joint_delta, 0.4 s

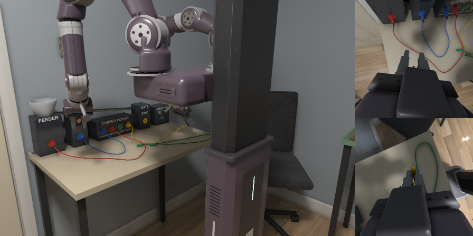R joints -10 62 24 107 94 -30 21, 307 -259 79, -13 -53 -84, -98 20 2, 11. L joints 31 21 62 98 -49 -36 -1, 396 274 164, 54 -19 -82, -33 -94 0, 27. Torso joints 802. Base. Camera -561 684 455, 69 -68 -26, -70 -71 0

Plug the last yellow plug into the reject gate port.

R575465559487246442507489 L500500501500501500499500 B500500500
